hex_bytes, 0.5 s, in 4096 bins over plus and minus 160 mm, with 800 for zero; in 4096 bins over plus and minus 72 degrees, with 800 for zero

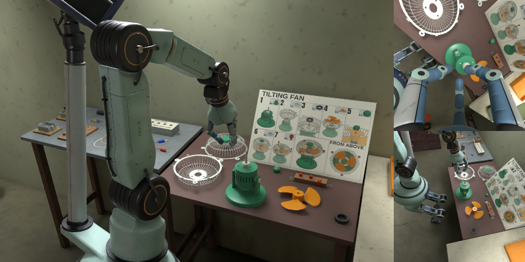R 77 569 1061, 19 97 17, 98 -17 -11, 27, tips 0 -24 146, 17 10 146, -17 10 146. Base. Camera 797, -2 45 89, 100 5 0

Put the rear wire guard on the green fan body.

9C11C2A676DC80D5FCCAC800800800800800800800800800800800800
